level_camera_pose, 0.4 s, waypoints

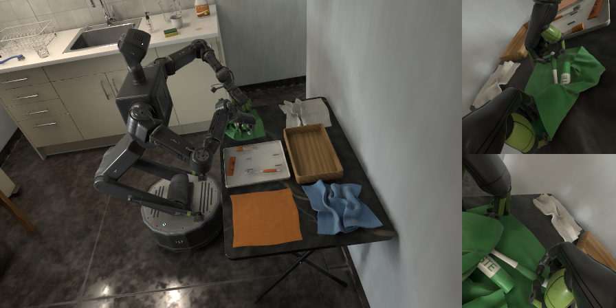R -60 1015 1292, 0 100 -1, 93 0 37, 3, tips 18 32 108, 20 54 110, 6 45 62, -10 43 56, -22 42 51. L -94 1014 1460, 0 100 0, -74 -1 67, 25, tips 15 -27 124, 21 -67 125, 4 -67 125, -12 -67 121, -27 -69 109. Base. Camera 1029, -10 66 74, 99 15 0
R485754573500600499593500537003t500500500i500500500m500500500r500500500l500500500 L477754615500600500426499567025t500500500i500500500m500500500r500500500l500500500 B500500500

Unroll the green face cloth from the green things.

R486753571500600499593500537000t500505496i501490495 L477754615500600501426499567025i500500501r499500500l499501501
